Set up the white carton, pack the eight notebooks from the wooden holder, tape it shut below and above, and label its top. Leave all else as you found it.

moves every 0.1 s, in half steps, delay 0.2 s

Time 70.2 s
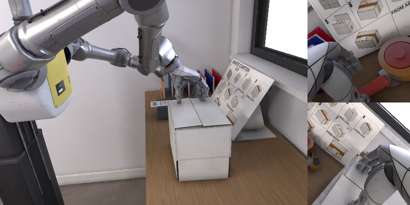C522 R529581459501600500599499514073t511507634i525596635m507595636r488596631e493482379 L538614546492600497405491470055t513485634i525413635m507413636r489412632e442559587

Rt500497499 L496506498t500497500i500503500m500503500r500503500
Rm500504500 L492526500t501495500i500505500m500506500r500505500
L490542501t501495500i500505500r500505500
Rm500505500 L494544498t501496500i500505500m500506500r500506500
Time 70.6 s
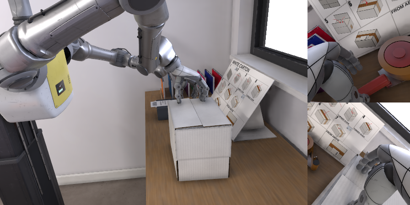C522 R528581459501600500599499514073t511506633i525596635m507595636r488596631e493482379 L537618546491600497405491470048t513481634i525417635m507418636r489416632e441561587

L498542498t501496500i500505500m500506500r500506500
L500534498t501496500i500505500m500506500r500506500e503514492
L498524498t501496500i500505500m500506500r500506500
Rt499497501 L498516498t501496500i500505500m500506500r500506500
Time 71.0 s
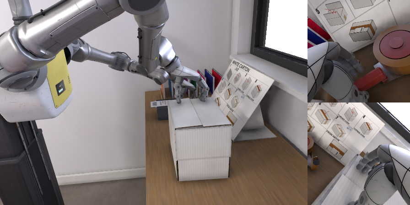C522 R528581459500600500599500514074t511506633i525596635m507595635r488596631e493483379 L537626546491600497405491470036t514476634i525423635m507425636r489423632e440565586

Rm500505501 L498512498t501496500i500505500m500506500r500506500
L500508498t501496500i500505500m500506500r500506500
Rt499496500 L500506498t501496500i500505500m500506500r500506500
Lt501496500i500505500m500500499r500506499
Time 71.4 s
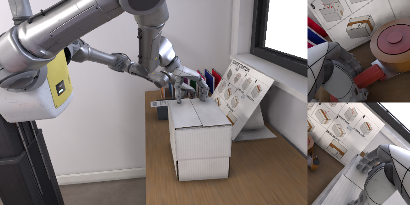C522 R528581459500600500599500514073t511507634i525596635m507596635r488596631e493482379 L537628546492600497405491470026t515472634i525429636m507431636r489430632e440566585

L498502498t501496500i500505500r500506499
Rt499495499 Lt500501500i500506500r500506500
Lt500498499i500502499m500501500r500501500
L498502496t501489497i499504498m500503499r500502499
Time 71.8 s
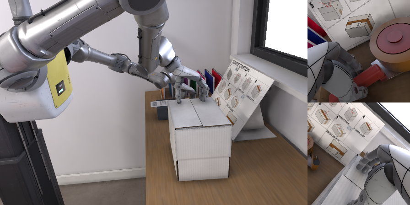C522 R528581459501600500599499514074t511506634i525596635m507596635r488596631e493483379 L537629546492600497405491470021t515470634i525434636m507431635r489436632e440567585

Lt502480495i499507497m500505499r500503499
L500502498t502478494i499509497m500505499r500503499
Lt502480494m500504499
L500504498t502480494i499510497r500504499
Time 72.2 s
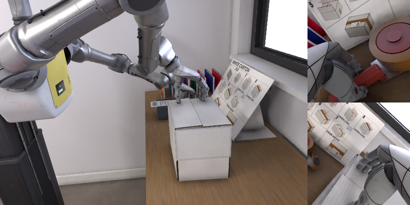C522 R528581459501600500599499514075t511505634i525596635m507596635r488596631e493483379 L537629546492600497405491470017t515469634i525435635m507435635r489436632e439567585

Rm499505500 Lt502480494
Rt500497500 Lt502480494
Lt502480494
Rt500498500m500503501 Lt502480494
L500496498498498500500t502480494
Rm500502501 L500474496492498497500t502480494i498509497
L502452496486500495500t502480494
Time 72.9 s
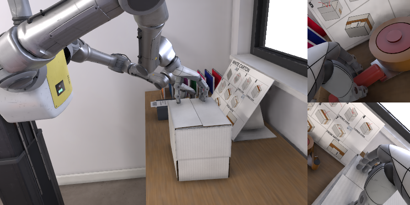C522 R528581459501600500599499514076t511505634i525596635m506598635r488596631e493483379 L537629546492600497405491470017t515469634i525435635m507435635r488436632e440567585

Rt500499500 L502438500484500495500t502480494
L502436504482500495500t501481494
Rt500500501m501502501 L504438504482500493500t501482494i499512496
Rt500500501 L506440502482500493500t501482495m499505498r500504498
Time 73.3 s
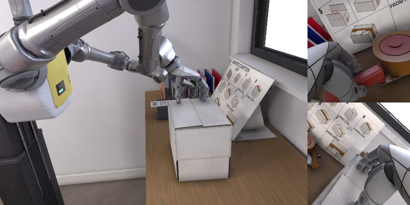C522 R529581459501600500599499514076t511504634i525596635m506597635r488596631e493483379 L537619546495599486405491471017t516467634i524433636m507434635r488436632e437562589

Rt500501500 L506444498484500493500t501482495e493474514
Rt500502500i500498500m501500500 L506446494484500493500t501482495e495474512
Rt500510500i500494501m500497500 L505446492482500493500t501482494m500504498r500501500
Rt501519499i500489500m500494499 L507448490482500493500t501482494i499514495
